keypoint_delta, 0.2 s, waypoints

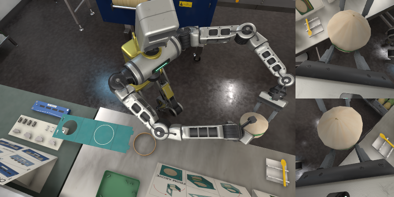R 412 834 232, 62 76 19, 58 -29 -76, 62. L 512 829 311, -34 75 -57, -60 30 75, 62. Base. Camera 1711, -7 88 47, 100 8 0

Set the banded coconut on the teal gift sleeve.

R505495508508494501502495508 L490499493497496499489499503 B498500494
